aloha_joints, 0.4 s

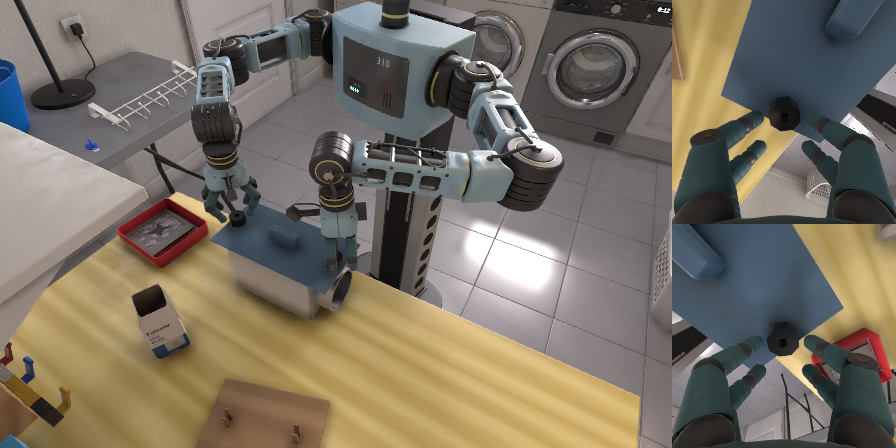R joints 90 9 -85 67 -93 99 -97, 526 -26 158, -4 -8 -100, 90 -43 0, 41, tips 18 -29 131, 19 28 131, -19 29 131, -19 -29 131. L joints 88 54 -83 106 90 -100 96, 455 235 158, -6 6 -100, -71 -70 0, 42, tips 19 29 132, 19 -29 131, -19 -28 131, -19 28 131. Torso joints 765. Base. Camera 842 609 756, -50 -51 -69, -71 71 -1
[1.532, 0.940, -1.457, 1.846, 1.575, -1.738, 1.684, 0.38, 0.019, 0.029, 0.132, 0.019, -0.029, 0.131, -0.019, -0.028, 0.131, -0.019, 0.028, 0.131, 1.563, 0.159, -1.486, 1.170, -1.622, 1.727, -1.694, 0.37, 0.018, -0.029, 0.131, 0.019, 0.028, 0.131, -0.019, 0.029, 0.131, -0.019, -0.029, 0.131, 0.765, 0.000, 0.000, 0.000]

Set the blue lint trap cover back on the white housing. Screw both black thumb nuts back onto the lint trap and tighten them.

[1.491, 0.939, -1.428, 1.847, 1.614, -1.700, 2.600, 0.38, 0.019, 0.029, 0.132, 0.019, -0.029, 0.131, -0.019, -0.028, 0.131, -0.019, 0.029, 0.131, 1.572, 0.162, -1.524, 1.175, -1.664, 1.659, -2.605, 0.37, 0.018, -0.030, 0.131, 0.019, 0.029, 0.131, -0.019, 0.029, 0.131, -0.019, -0.029, 0.131, 0.765, 0.000, 0.000, 0.000]
